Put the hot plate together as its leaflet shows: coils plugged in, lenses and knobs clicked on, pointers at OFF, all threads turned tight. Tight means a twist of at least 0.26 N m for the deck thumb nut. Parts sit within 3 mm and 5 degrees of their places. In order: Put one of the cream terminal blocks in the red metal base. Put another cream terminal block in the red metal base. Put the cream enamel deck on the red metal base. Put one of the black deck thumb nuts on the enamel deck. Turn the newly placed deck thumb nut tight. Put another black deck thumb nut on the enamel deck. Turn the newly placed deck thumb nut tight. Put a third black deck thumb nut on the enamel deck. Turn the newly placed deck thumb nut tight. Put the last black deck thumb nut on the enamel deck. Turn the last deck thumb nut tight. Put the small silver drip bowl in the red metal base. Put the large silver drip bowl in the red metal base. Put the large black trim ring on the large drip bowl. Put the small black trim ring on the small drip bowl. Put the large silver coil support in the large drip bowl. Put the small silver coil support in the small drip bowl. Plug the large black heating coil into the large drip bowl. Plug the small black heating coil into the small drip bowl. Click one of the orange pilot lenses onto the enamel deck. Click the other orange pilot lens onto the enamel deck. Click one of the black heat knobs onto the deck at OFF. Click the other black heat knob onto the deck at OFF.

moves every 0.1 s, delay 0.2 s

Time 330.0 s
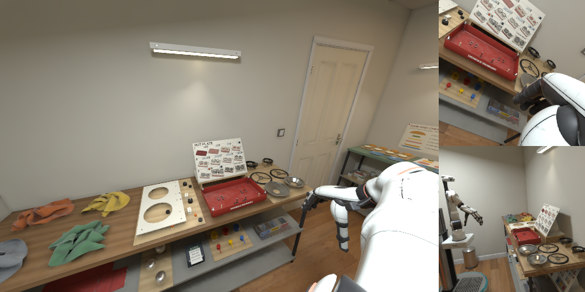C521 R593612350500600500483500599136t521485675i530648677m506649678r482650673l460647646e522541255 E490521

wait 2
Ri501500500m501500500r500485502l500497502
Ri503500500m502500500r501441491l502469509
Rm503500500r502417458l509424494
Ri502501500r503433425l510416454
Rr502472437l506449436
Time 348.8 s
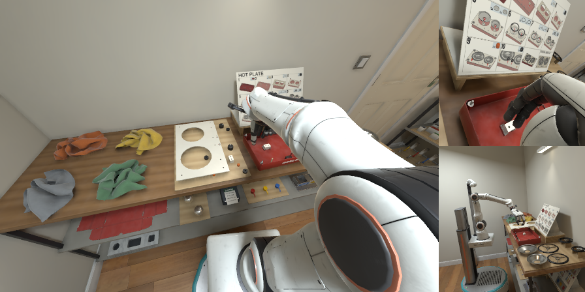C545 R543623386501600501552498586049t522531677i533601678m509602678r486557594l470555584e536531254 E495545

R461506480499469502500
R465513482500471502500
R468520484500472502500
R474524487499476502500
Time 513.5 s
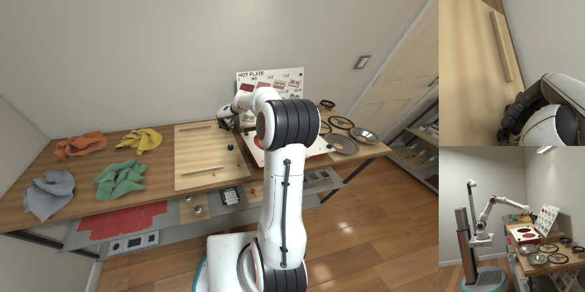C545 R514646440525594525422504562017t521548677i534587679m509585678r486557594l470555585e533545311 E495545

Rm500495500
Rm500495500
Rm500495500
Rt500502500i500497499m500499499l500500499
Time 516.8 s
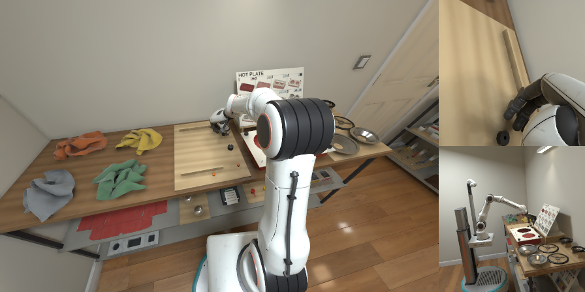C545 R505643426524594523422505562041t521537677i535605678m509595678r486558592l470556584e531539300 E495545

R508491498485500516500i499493499
R512499506486499514500
R514500513491500509500
R510500511496500504500
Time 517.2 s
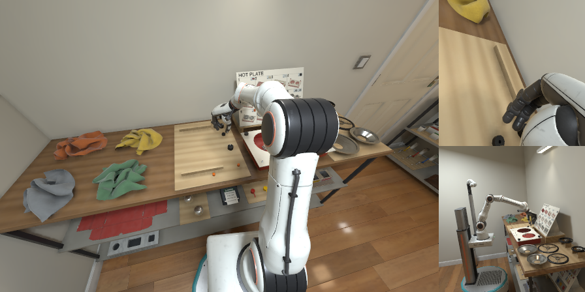C545 R505637424509599509421502561037t521537677i534596678m509595678r486557594l470556584e534541304 E495545

hold
R501499499
hold
hold
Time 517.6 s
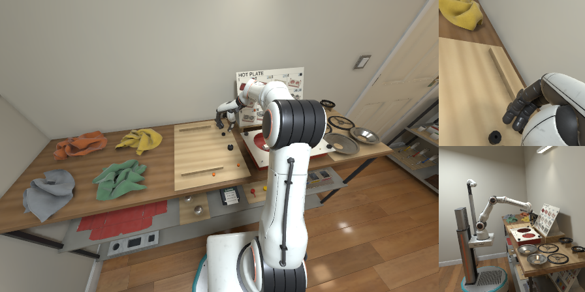C545 R509638428501600500421500561037t521537677i534595678m509595678r486557594l470556584e537545312 E495545

R498507499
R495518499
R495525499
R497524499
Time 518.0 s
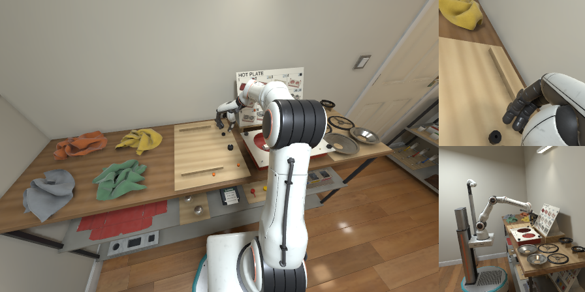C545 R508640428501600500421500561037t521537677i534595678m509595678r486557594l470556584e536546313 E495545

R500515499
hold
R501501499
Rm500499500
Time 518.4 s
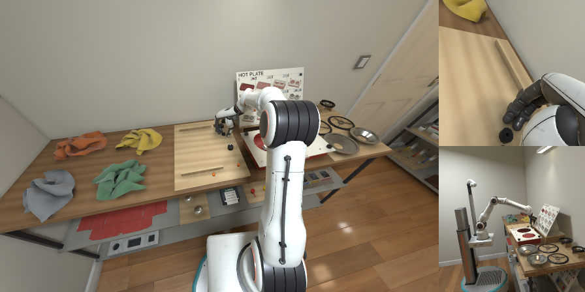C545 R507648428501600500421501561036t521538677i534595678m509595678r486557594l470556584e536547314 E495545

Rt500504500i500496500m500495500
R500501499500500501500
Rt500505500i500496500m500495500
Rt500506500i500496500m500495500
Ri500496500m500495500
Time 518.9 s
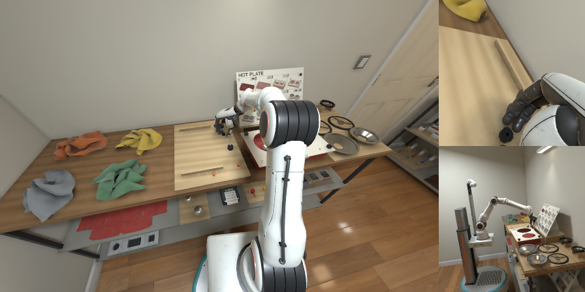C545 R507648428501600500421501561031t522539677i534592678m509591678r486557594l470556584e536547315 E495545

Rt500507499i500496500m500495500
Rt500508499i500496500m500495500
Ri500496500m500495500
Rt500506500i500496500m500495500
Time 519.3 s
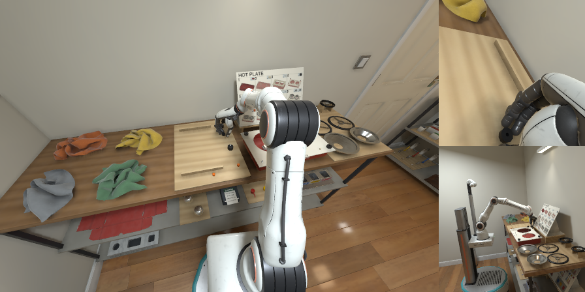C545 R507648428501600500421501561021t522543677i534587678m509585678r486557594l470556584e536547315 E495545

Rt500503499i499500500m500499500
Rt501512497i499496499m500496498r500500498l500500498
Rt501520494i498492497m500493496r500500496l501500496
Rt502524492i498490496m499491495r500500496
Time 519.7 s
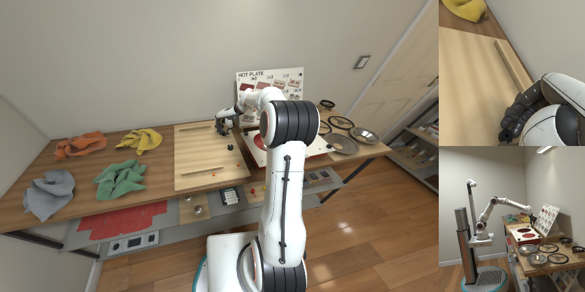C545 R507648428501600500421501561018t522544677i534585678m509582678r486557594l470556584e536547315 E495545

R500501498r500500496l501501496
R500492498t502523493i499488497m499490496r500500496l501501496
R501479497i499487496m500490496r500501496
R503465488501498500500t501521493r500501496l500501497
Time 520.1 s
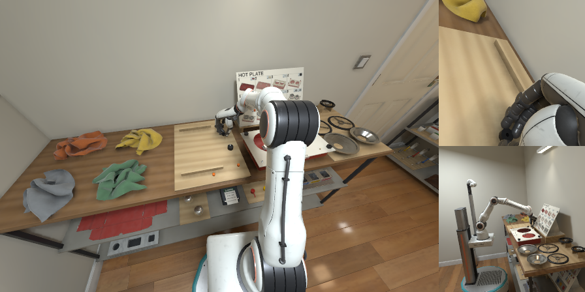C545 R507648427501600500421501561014t522548676i533585678m508581677r486557588l470556579e536547314 E495545

R506458476500495500500t501519494i497489496m500491496r500501496l500501497
R511457468500492500500t501520493i497489496r499501496l500501497
R515459465499491500500t501522493i497488496m500490495l500501497
R522465463498489500500r499502498
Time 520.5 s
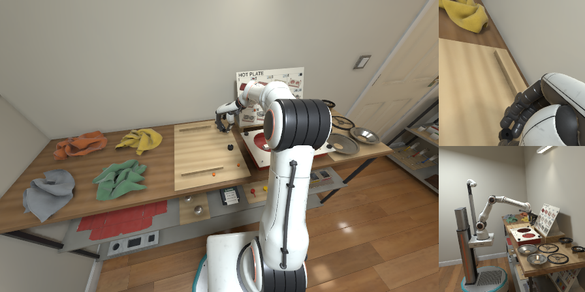C545 R509633421500600501418500557014t522548676i534585678m509581678r486558583l470558575e537541304 E495545

R529474462498488500500l500501499
R536485461498487500500r500502499
R540493461498487500500
R539499461497487499500
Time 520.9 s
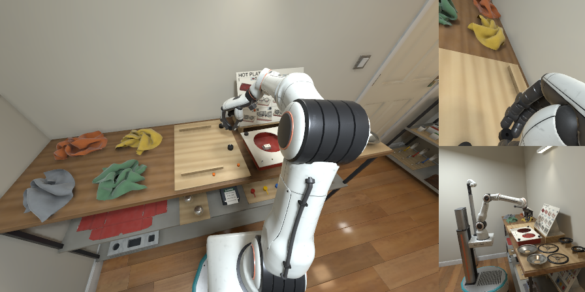C545 R519620405500600502409499542014t522547676i533585678m509581677r486559580l469559573e540536292 E495545

R538501459497486499500
R536501457497487500500
R535502455497487500500
R533504456497486499500
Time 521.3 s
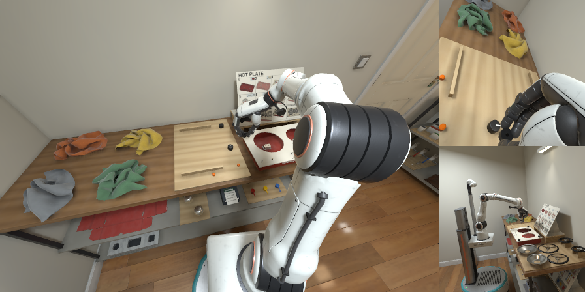C545 R536619388500600502403500523014t522547676i533585678m509581677r486560580l469559573e542534285 E495545

R532508457497486499500
R527511463497488499500
R521511472497490499500
R513507482497493499500
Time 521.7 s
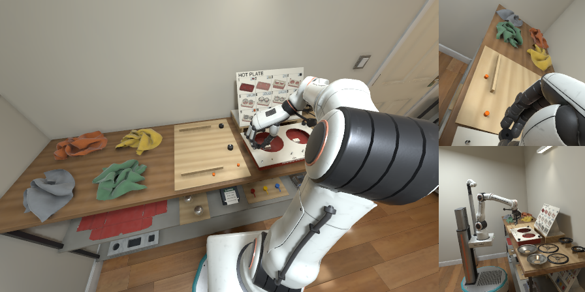C545 R550622369500600502400500504014t522547676i533585678m509581677r486560580l469559573e543533280 E495545

R505503493
hold
Rt501518495i499490497m499492497r499501499
R500500499t500515495i499491497m499493497
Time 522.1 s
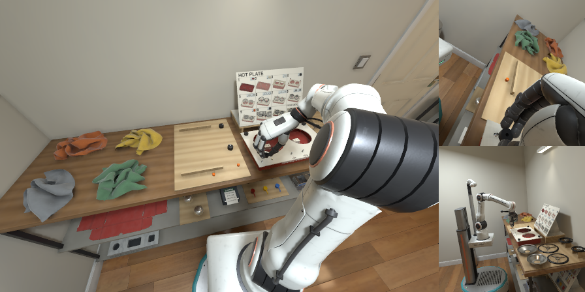C545 R554624363500600500400500496014t522547676i533585678m509581677r486560580l469559573e544533280 E495545

R497503497
R492509495r500501499
R492512495500500499500t501516496
R495512497
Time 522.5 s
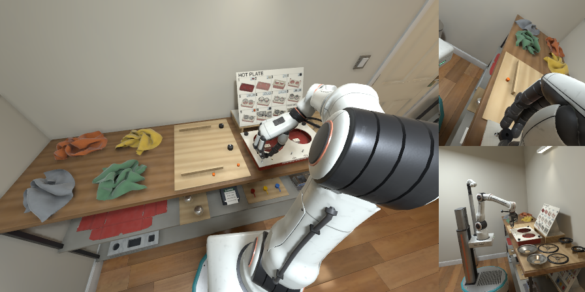C545 R553626362501600499400501496014t521547676i534584678m509581678r485561580l469559572e543533279 E495545

R498509499t501519495i498490497m500492497
R499506499t501516495i498492497m500493497
hold
R499501499
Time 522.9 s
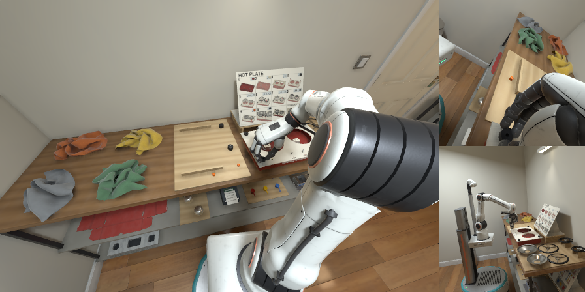C545 R551630361501600499400501496014t521547677i534585678m509581678r486561579l469559572e543533279 E495545

R500500499
R501500498
R502500498
R502500499t502518495i498491497m499492497
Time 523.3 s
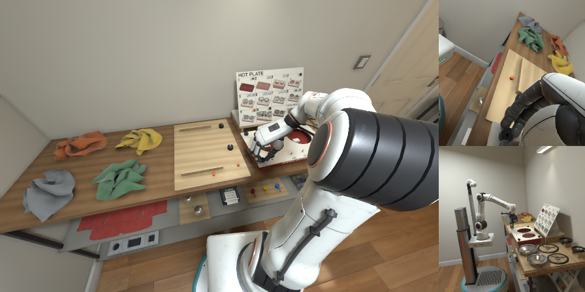C545 R551631361501600499400501495014t521547677i534585678m509581678r486561579l469559572e543533279 E495545

R502500501t502520494i498489497m499491496
R500500501t502522493i498488496m499490495
R499500500
R498500499t501517495i498489497m500492497
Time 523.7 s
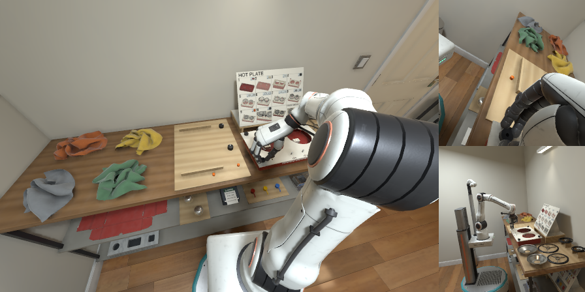C545 R551631361501600499400501496014t522548676i534585678m509581678r486561579l469559572e543533280 E495545

R499500498t501515495i498491497m500493497
R500500498
R501501498t501518495i499491497
R501501499t502521494i499490497m500492497
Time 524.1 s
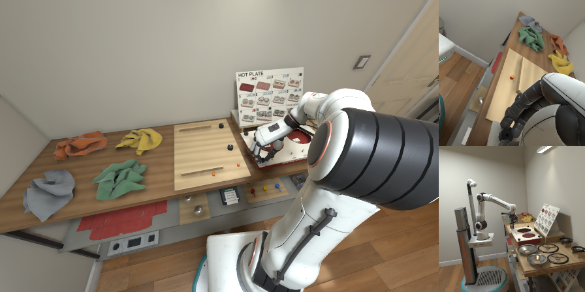C545 R551632361501600499400501495014t521547677i534584678m509580678r486561579l469559572e543533280 E495545

Rt502523493i498489496m500491496
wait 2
Rt501515496i499492498m499494497
Rt500503499i500498499m500498499
Rt500499500i500501500m500501500
Rt500499500i500501500m500501500
Rt500499500i500502500m500502500
R500501499t500498500i500502500m500503500
Rt500496500i500504500m500504500
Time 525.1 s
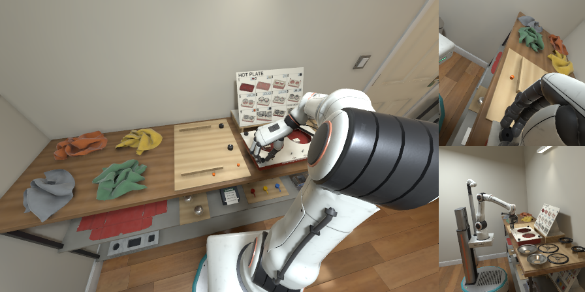C545 R551632361501600499400501496018t521545677i534586678m509582678r486561579l469559572e543533280 E495545

R500500499i500503500m500504500
Rt500499500i500501500m500505500r500498503l501498503
Rt500501500r500496505l501497504
R502499496t500502500i499500500r500497509l501498508
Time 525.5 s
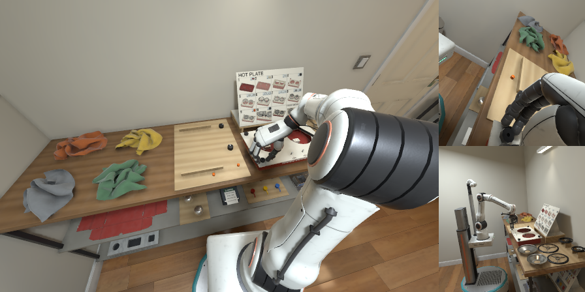C545 R551632361501600499400501496026t521541677i534590678m509588678r486561580l469559573e543533280 E495545

R506500485r500499508l501499507
R509500485r500500506
R506500512l500500502
R500500533m500495499r500500503l500500502
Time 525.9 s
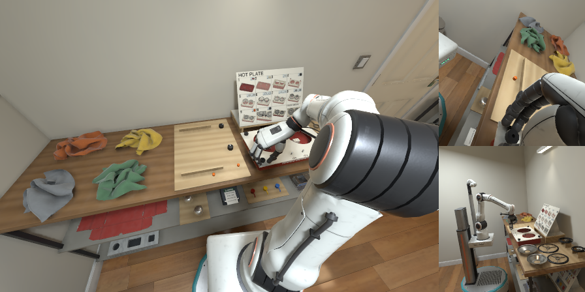C545 R553632357501600500400501496027t521543677i533590678m509594679r486558590l470556582e543532277 E495545

R490501522m500493498
R486500499i499495499m500498500l501499501
R491499477m500501500
R501499469l501500501
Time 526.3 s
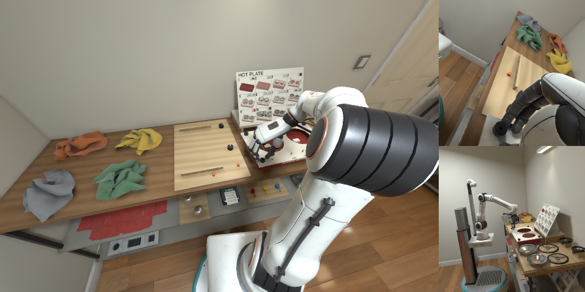C545 R550632365501600498400501495025t521543677i534591678m509588678r486558593l469556584e545534283 E495545

R511499475
R514499495t503503499
R509500524t501501500
R500501539
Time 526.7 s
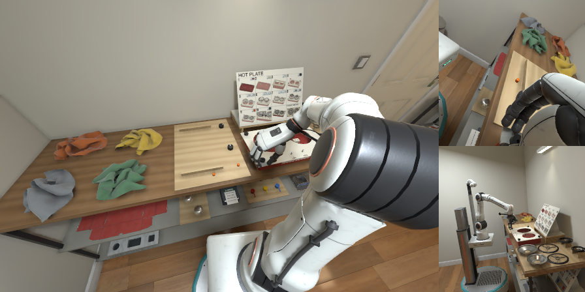C545 R553632356501600500400501496026t521543677i533589678m509592678r486558593l470556585e542532276 E495545

R491501524m499494498
R487500499m500498500
R491499476
R500499469m500501500
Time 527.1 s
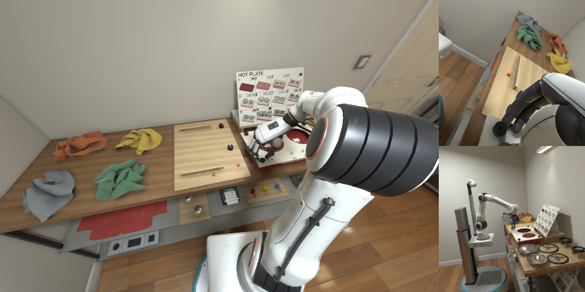C545 R550632364501600498400501495025t522543677i534590678m509589678r486558593l470556585e544533282 E495545

R511499476t503503499
R515499495t502503499
R509500524
R500501539m500497500
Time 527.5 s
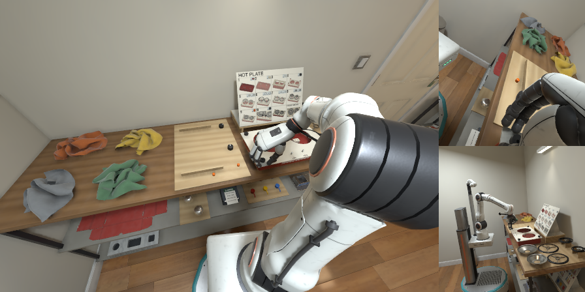C545 R553632356501600500400501496026t522544676i534589678m509592678r486558593l470556585e542532276 E495545

R491501525t499500500
R487500499m500498500
R491499476
R501499468
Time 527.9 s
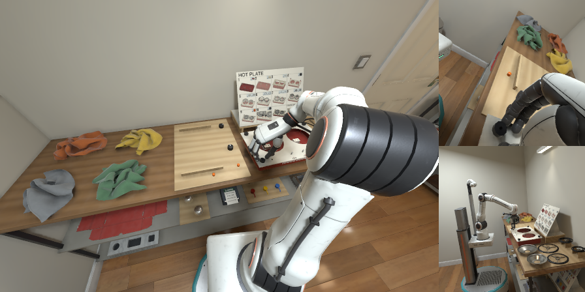C545 R550633364501600498400501495024t521544676i534590678m509589678r486558593l470556585e544533282 E495545

R511499475t504503500
R514499495t503503500
R509500525
R500500539m500498499
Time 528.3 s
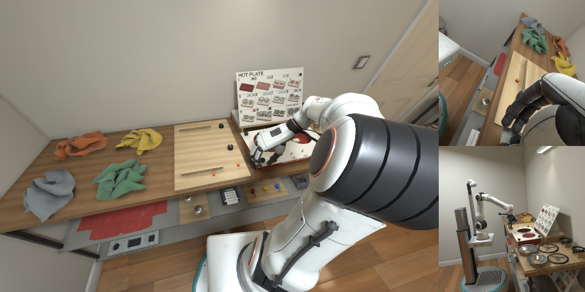C545 R553632356501600500400501496025t521544677i534589678m509591679r486558593l470556585e542532276 E495545

R491501525t500499500m499495498
R487500499
R491499476
R501499468
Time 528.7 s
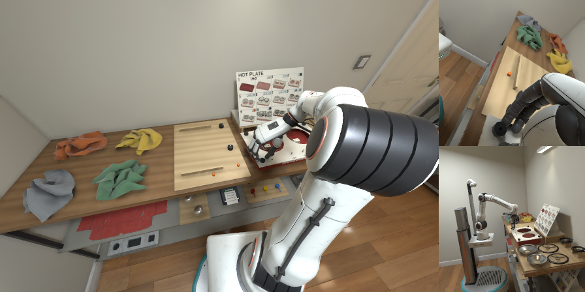C545 R550633364501600498400501495025t522543677i534590678m509589678r486558593l470556585e544533282 E495545

R511499476t503504499
R515499495
R510500524t500501500
R500500539
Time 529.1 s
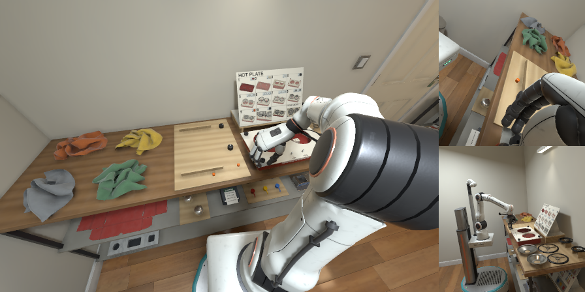C545 R553632356501600500400501496026t521543676i534589678m509592678r486558593l470556585e542532276 E495545

R491501525
R487500499
R491499477
R501499469
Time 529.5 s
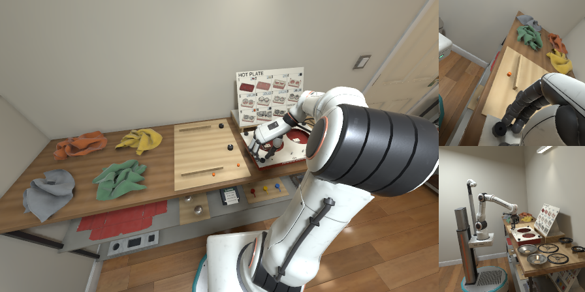C545 R550633364501600498400501495025t521543677i534590678m509589678r486558593l470556585e544533282 E495545

R511499476
R515499495t503504499
R509500524t501501500
R500500539
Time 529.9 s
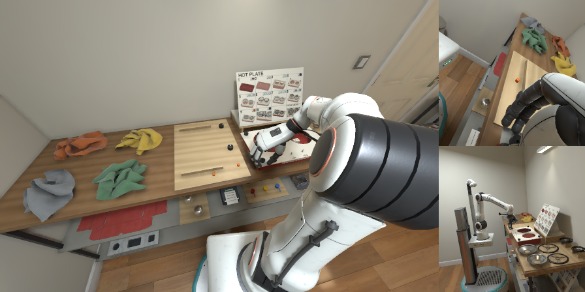C545 R553632356501600500400501496026t521543677i534589678m509592678r486558593l470556585e542532276 E495545

R491501525
R487500499
R491499476
R501499469
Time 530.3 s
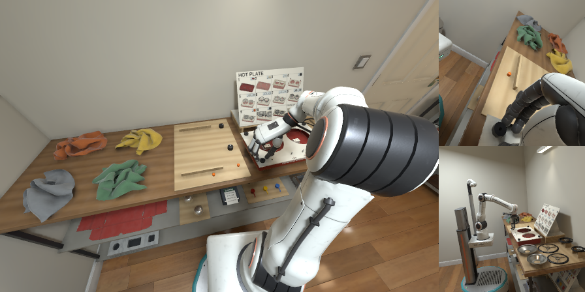C545 R550633364501600498400501495025t522544677i534590678m509589678r486558593l470556585e544533282 E495545

R511499476
R515499495
R510500524
R500500539
